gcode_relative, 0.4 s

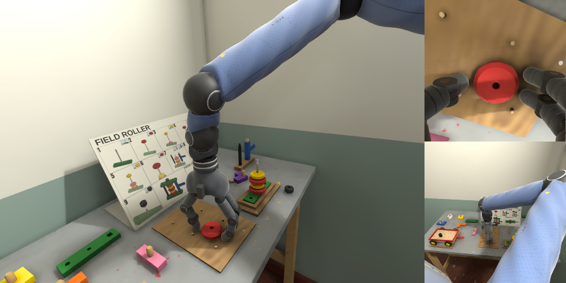R 558 210 28, -1 0 -100, -53 -85 0, 67, tips 0 -46 176, 15 44 178, -15 43 178. Base. Camera 124 276 423, 93 -19 -32, -22 -97 -7

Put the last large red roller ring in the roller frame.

G91 G1 X0.0 Y-0.3 Z0.0 A0.2 B-0.1 C0.0 S58.4
M100 (thumb) 0.0 5.7 0.0
M100 (index) 0.0 -5.7 0.6
M100 (middle) 0.0 -4.2 0.9
